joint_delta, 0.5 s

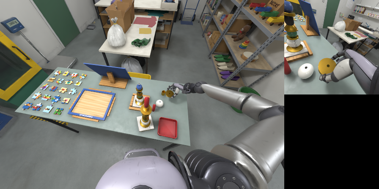R joints 106 73 44 96 -37 -24 -22, 491 -239 106, -12 49 -86, 97 23 0, 36, tips 13 5 105, 13 70 105, 5 38 53, -9 35 48. Torso joints 820. Base. Head -5 57. Camera 121 -9 680, 55 -5 -83, -9 -100 0

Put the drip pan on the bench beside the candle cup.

R228474653389691573285485t500512499i501487499m500500500r500499501 B500500500 E501499
